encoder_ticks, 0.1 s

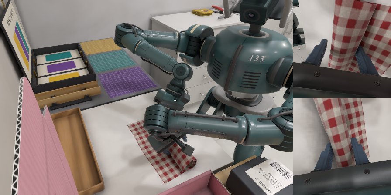R joints 105 40 -107 137 -121 82 31, 400 -119 35, 56 0 -83, 79 -32 53, 38. L joints 90 3 -89 59 115 -106 -50, 442 -16 35, -50 -2 -87, 82 -34 -46, 61. Torso joints 241. Base. Camera 833 230 553, -58 -57 -58, -69 72 0
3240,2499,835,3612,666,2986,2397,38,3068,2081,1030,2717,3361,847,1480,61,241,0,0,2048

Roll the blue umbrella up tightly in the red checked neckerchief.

3240,2508,845,3601,697,2972,2378,32,3072,2082,1032,2717,3359,845,1479,66,241,0,0,2048
